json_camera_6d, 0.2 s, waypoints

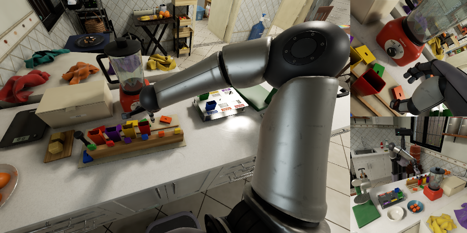R -94 -8 564, 0 63 77, -22 -75 62, 44, tips 13 11 105, 20 68 105, 5 67 105, -8 34 55. Base. Head -16 50. Camera 563, 0 -64 -77
{"arm": {"position": [-0.094, -0.008, 0.564], "rotation": [-0.975, 0.175, -0.140, -0.224, -0.753, 0.619], "gripper": 0.044, "thumb": [0.013, 0.011, 0.105], "index": [0.020, 0.068, 0.105], "middle": [0.005, 0.067, 0.105], "ring": [-0.008, 0.034, 0.055]}, "base": [0.000, 0.000, 0.000], "head": [-0.283, 0.880]}

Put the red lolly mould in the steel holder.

{"arm": {"position": [-0.133, 0.007, 0.556], "rotation": [-0.976, 0.168, -0.135, -0.216, -0.754, 0.621], "gripper": 0.044, "thumb": [0.013, 0.011, 0.105], "index": [0.020, 0.068, 0.105], "middle": [0.005, 0.067, 0.105], "ring": [-0.008, 0.034, 0.055]}, "base": [0.000, 0.000, 0.000], "head": [-0.282, 0.879]}
